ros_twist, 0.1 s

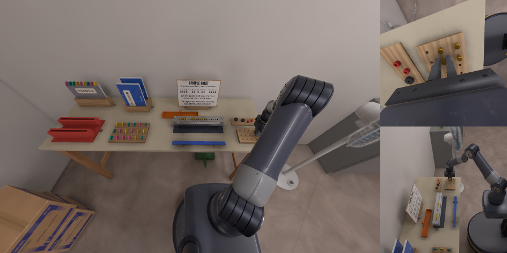R 493 -282 42, 0 0 -100, -100 1 0, 15. Base. Head 0 52. Camera 16 152 723, 62 0 -79, 0 -100 0

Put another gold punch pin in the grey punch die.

twist: {linear: {x: -0.002, y: 0.003, z: 0.001}, angular: {x: 0.00, y: 0.00, z: 0.00}}
gripper: {position: 0.000}
cmd_vel: {linear: {x: 0.000, y: 0.000}, angular: {z: 0.00}}
head: {pan: 0.00, tilt: 0.00}
